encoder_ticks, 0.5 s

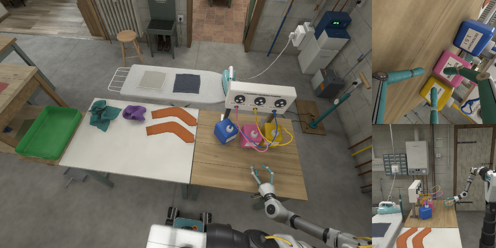R joints 45 85 -111 110 -69 -43 146, 459 -384 73, 89 10 -44, 44 5 90, 46, tips 0 -30 200, 25 15 200, -25 15 200. Torso joints 461. Base. Camera 43 -1 1152, 53 9 -85, 15 -99 -1
2558,3021,790,3304,1265,1559,3714,46,0,-30,200,25,15,200,-25,15,200,461,0,0,2048

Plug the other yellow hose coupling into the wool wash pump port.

2555,3029,789,3309,1255,1557,3721,46,0,-29,200,25,15,200,-25,15,200,461,0,0,2048
